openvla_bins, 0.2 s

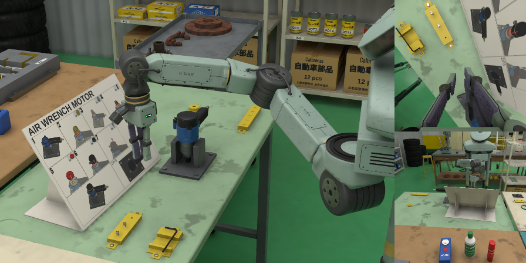R -144 55 1578, 6 90 44, -66 -30 69, 18. Base. Camera 905, -1 -89 -45

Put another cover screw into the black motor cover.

116 162 99 128 103 120 38 128 128 128
